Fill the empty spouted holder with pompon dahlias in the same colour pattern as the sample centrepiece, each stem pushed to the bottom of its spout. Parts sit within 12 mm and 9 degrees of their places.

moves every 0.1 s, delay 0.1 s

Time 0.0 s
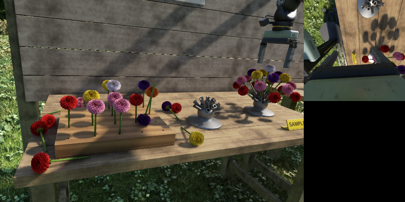C518 R620517454500600500467500594110e643425373

hold
B504500500
B514500500
B527500500
B540500500
B550500500
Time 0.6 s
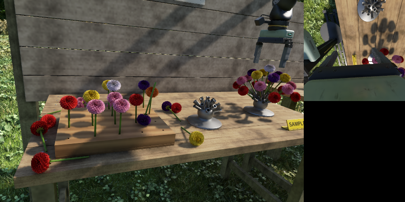C518 R613517452500600500467500594110e637425371

B557500500
B561500500
B560500500
B557500500
B550500500
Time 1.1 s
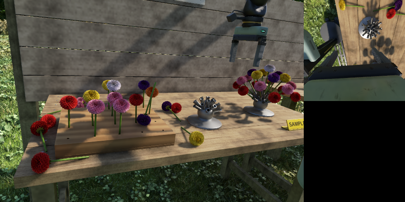C518 R582517441500600500467500594110e608425361

B541500500
B529500500
B516500500
hold
hold
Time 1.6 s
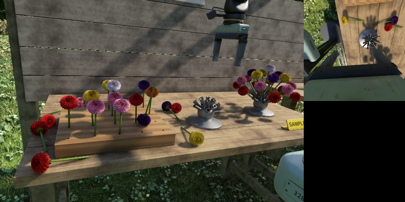C518 R566517435500600500467500594110e589425355

hold
hold
hold
hold
R500504500e500504500
R500511500e500511500
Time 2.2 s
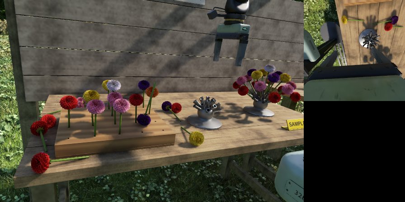C518 R566517436500600500467500594110e589425355

R500518500e500518500
R500524500e499521501
R500526500e499521502
R500522500e499520501
R500520500e500520500
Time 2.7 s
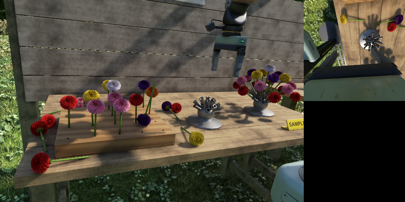C518 R566528436500600500467500594110e588434355

R500519500e500520500
R500519500e500520500
R500518500e500520500
R500515500e502519498
R500508500e502514498
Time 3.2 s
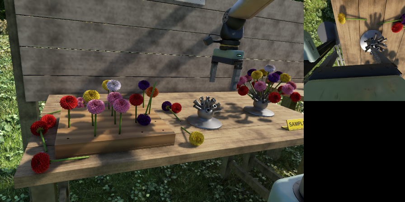C518 R566539436500600500467500594110e588445355

hold
hold
hold
hold
R494494500502502501460
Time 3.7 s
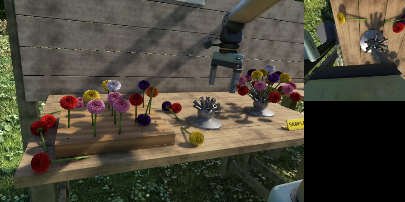C518 R566541436500600500467500594110e589449355

R486486500504505504460
R476479495508510508460
R468475490512514511485
R463476485514517513500
R460480484513518514500
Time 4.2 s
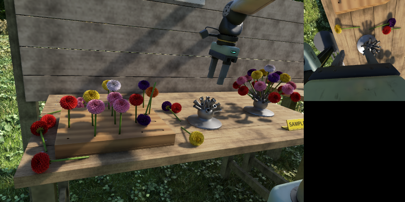C518 R558534434492599510479489597063e596447346

R458485483512517515500
R456490484511516515500
R454494486508515516500
R451498487506514516500
R449502488503513515500
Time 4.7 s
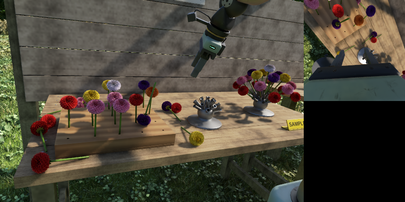C518 R533525424471588539520466592063e606446336

R445505489499511514500
R442508491496510512500
R441511492493508510500
R440514494489506508500
R442516496487504506500
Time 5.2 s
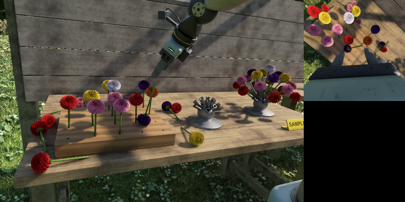C518 R502528418460581543546477586063e593446342

R449519498487503504500
R458520500488502502500
R473518502491501501500
R487513503495500500500e488507516
R496506502
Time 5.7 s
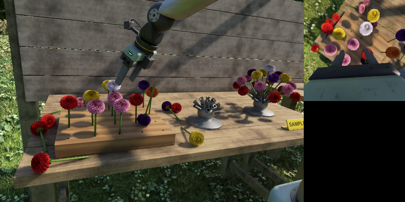C518 R477538416458587527552499586063e571453354

hold
R500500499
hold
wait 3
R501500501
hold
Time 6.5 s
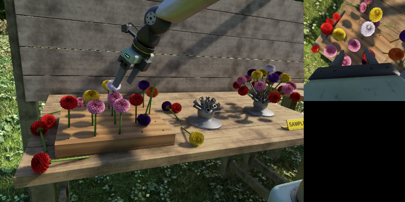C518 R476539417458587526551500586063e571453356

hold
hold
R497506501
R494513503500500500496
R491520505499500500500
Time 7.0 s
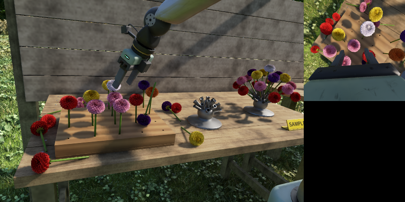C518 R475541417458587526551500586062e570454357

R490524505499500501496
R489524506
R490521506500500500500
R492517505
R494512503
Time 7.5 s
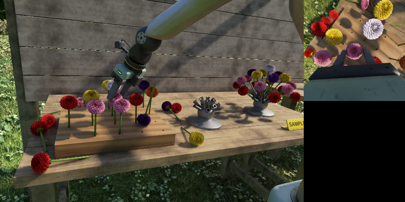C518 R470552420457587525551501586055e562459362

R497506502
hold
hold
R500499500500500500496
R500500500
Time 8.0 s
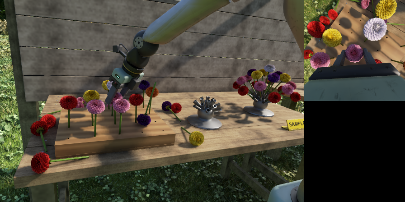C518 R468556421457587525551501586053e560460364

R500500500500500500496
hold
R500500500500500500496
R500499500
R500496500500500500496
R500490500
R499483501500500500496
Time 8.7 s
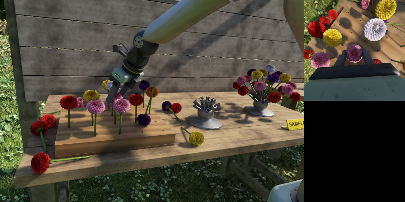C518 R468555421457587525551501586049e560460364

R499472501
R499462501500500500496
R499458501
R498458501500500500496
R498458501
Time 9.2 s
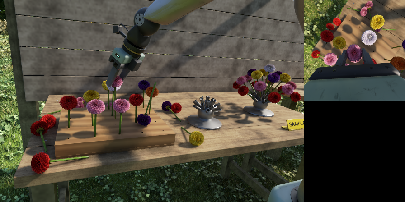C518 R468538421457587525551501586046e564457360

R498458501500500500506
R498458501
R499461501500500500506
R499472501
R499483501
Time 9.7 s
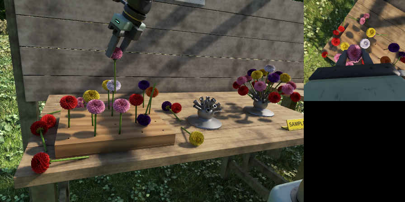C518 R467515422457587525552501586044e567455358

R499493501500500500506
R500498500
hold
hold
R500500500500500500506 B499500498
B499500491
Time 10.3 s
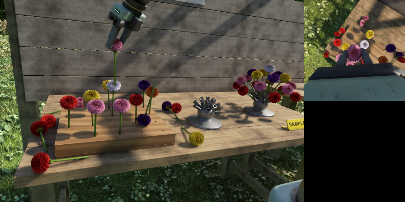C518 R467511422457587525552501586043e567455358

B500500480
B500500469
B500500460
B500500452
B500500444
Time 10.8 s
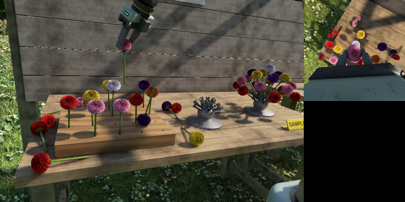C518 R475511435460587529559501581042e569455362

B500500437
B500500431
B500500427
B500500424
B500500422
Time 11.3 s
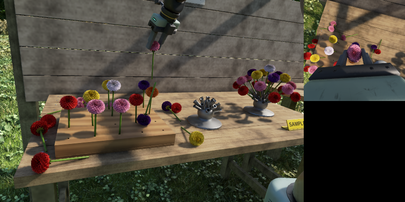C518 R503511466468587537577501564042e577455372

B500500422
B500500424
B500500426
B500500430
B500500435
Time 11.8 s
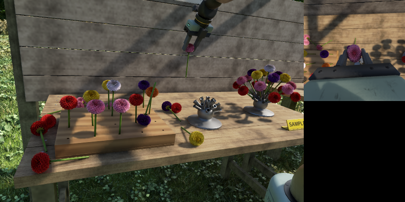C518 R545511492480587545592501538042e588455380

B500500442
B500500449
B500500457
B500500467
B500500477
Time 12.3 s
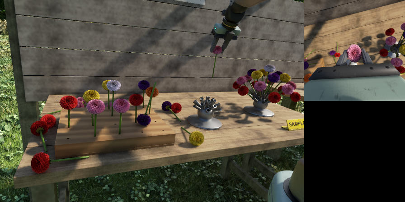C518 R580511503491587548598501517042e597455385

B500500487
hold
hold
R503503494500502502500 B500500500
R507507488499505505500
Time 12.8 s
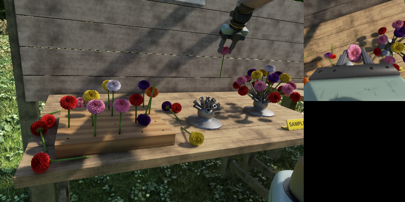C518 R587511504493587549599501513042e599455385

R511511479498510510500
R513515472496514515500
R515516468496517518500
R515518468495519519500
R514519468495520518500
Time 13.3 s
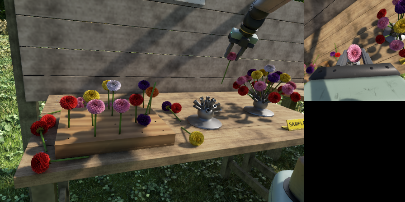C518 R594517492484587547597523491042e603451375

R515519467495520517500
R515520466494520517500
R514521466494521517500
R512523466494521516500
R510524467494520515500
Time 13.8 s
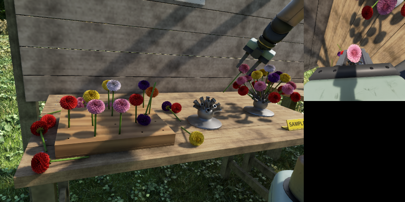C518 R602528473473584547573549452042e605447362

R507524471494518513500
R502521477495515510500
R499515486496511507500
R498509493497507504500
R498505498499503502500
